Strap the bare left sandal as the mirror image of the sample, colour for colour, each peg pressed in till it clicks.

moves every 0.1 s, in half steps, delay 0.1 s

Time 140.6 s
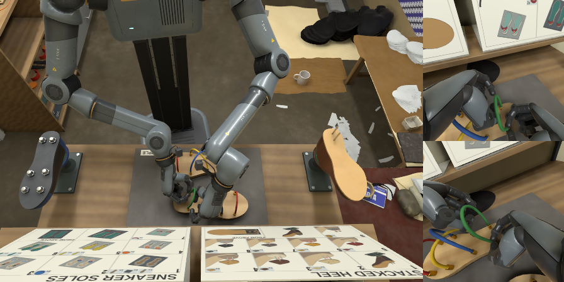C561 R490740332573566481450532419000t517536608i524551609m506545564r486543556e388686400 L493728319448583521501476597006t517470607i525437609m506456575r487460566e554674415

R496498501t502507496i500498496m500499505r500498504
R499496498t501498499i501508499m500501507r500498507
Rt500494501i501511500m500500510r500500507
Rt500492501i501511501m500500507r500500506
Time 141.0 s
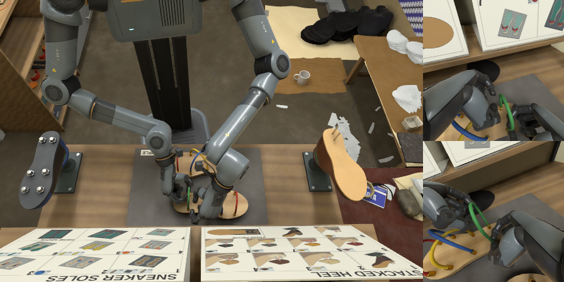C561 R490740332572567482449532420000t517537607i525553608m506544568r487541560e388686400 L493729319448583521501475597006t517470607i525437609m506456575r487460566e554674415

Rt500493501i500506501r500499504
Rt500498500
Ri500499500
hold
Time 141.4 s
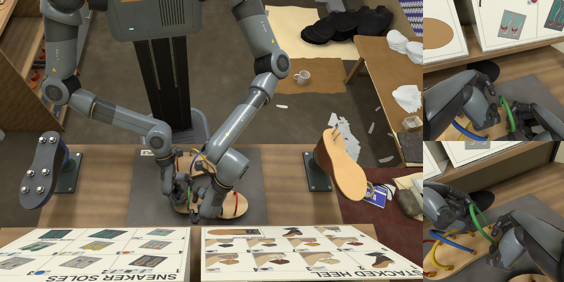C561 R490740332572567482449532420008t517529608i525563609m506544575r487540566e388686400 L493729319448583521501475597006t517470607i525437609m506456575r487460566e554674415

hold
R492498503
R485496506e483494500 L501498502
R477492509 L502484506499502498500
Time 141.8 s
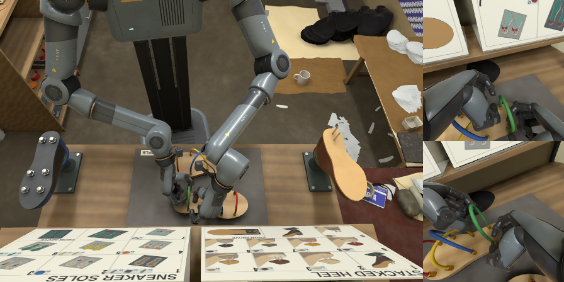C561 R489740332572567482449532420007t517530608i525562609m506544575r487540566e388686400 L493729319448583521501475597006t517470607i525437609m506456575r487460566e554674415

R472486512 L508466514
R466468524 L518436529499502498500
R463448534 L533414543
R463440538e449480514 L547412553e563466541
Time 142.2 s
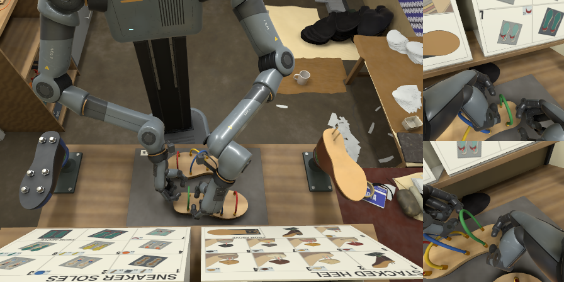C561 R483736335572567482449532420007t517530608i525562609m506544575r487540566e380684402 L495721322449583521501476597006t517470607i525437609m506456575r487460566e559672418

R468442535e455478510 L554422552501500502500
R478458525e470484509 L549450539
R489474515e483492504 L536476523502498503500
R495488506 L519492509
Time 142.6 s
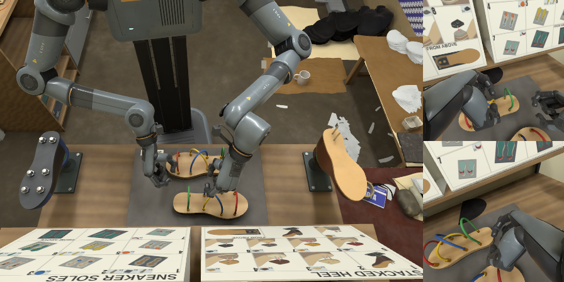C561 R476724342572567481449532420007t517530608i525562609m506544575r487540566e371680405 L505705333449584521501477597006t517470607i525438609m506456575r487460566e571666427

hold
L500500500
hold
hold
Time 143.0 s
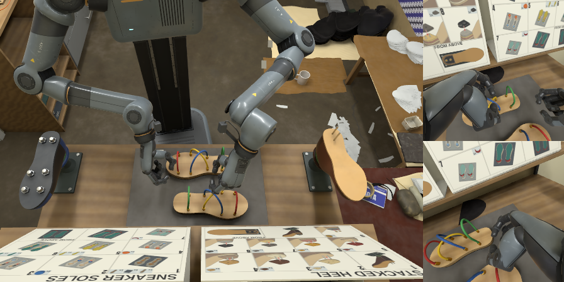C561 R475722343572567482449532420007t517530608i525562609m506544575r487540566e370680406 L508704334448583521501476597006t517470607i525437609m506456575r487460566e573665429

hold
hold
hold
hold
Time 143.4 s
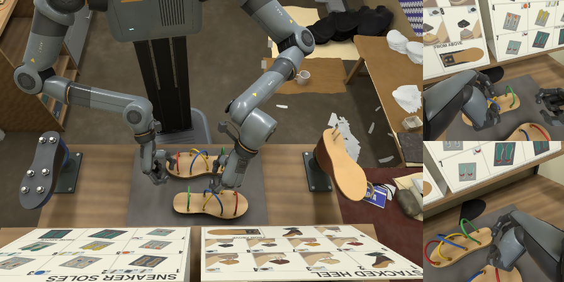C561 R475722343572567482449532420007t517530608i525562609m506544575r487540566e370680406 L508704334448583521501476597006t517470607i525438609m506456575r487460566e573665429

hold
hold
hold
hold
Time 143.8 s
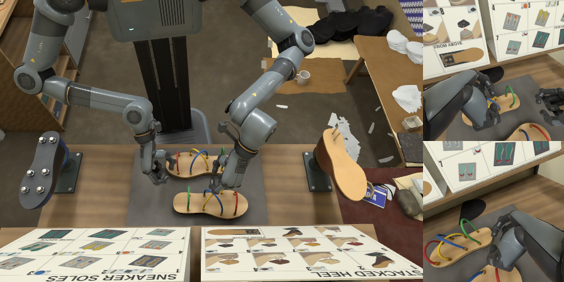C561 R475722343572567482449532420007t517530608i525562609m506544575r487540566e370680406 L508704334448583521501476597006t517470607i525437609m506456575r487460566e573665429

done
